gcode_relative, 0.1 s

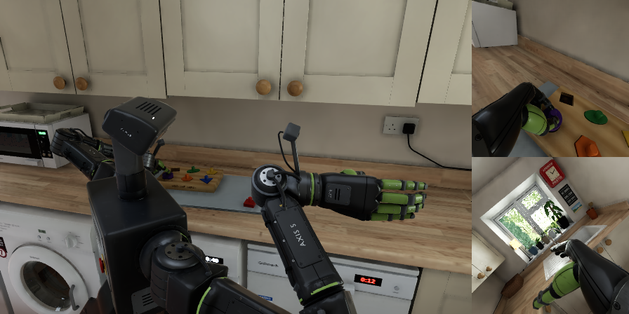R 402 -376 421, 99 1 -14, 2 -99 14, 96, tips 15 -12 123, 21 106 124, 4 106 125, -13 107 122, -28 104 102. L 309 656 86, 71 16 -68, 21 -98 -2, 5, tips 16 -32 124, 16 -60 125, 7 -45 63, -10 -43 56, -22 -42 51. Base. Camera -110 -678 665, 48 80 -35, 86 -52 0

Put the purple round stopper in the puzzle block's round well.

T1 G91 G1 X-0.2 Y-0.3 Z0.0
T2 G91 G1 X0.2 Y0.3 Z-0.9 A0.0 B0.0 C0.0 S0.0
